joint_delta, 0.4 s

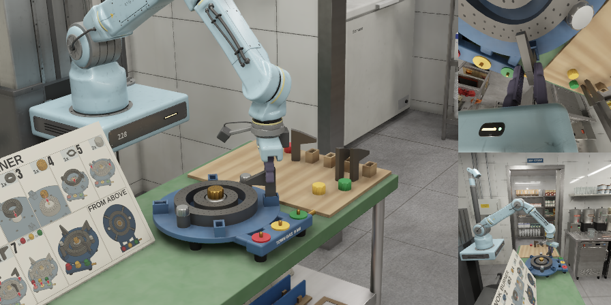R joints 8 54 2 82 -16 51 -62, 660 -77 110, 0 0 -100, -68 74 0, 18. Torso joints 539. Base. Camera 1540 -1277 746, -59 72 -37, 78 62 -4

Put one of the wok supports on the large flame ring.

R498491500505498506500508 B500500500
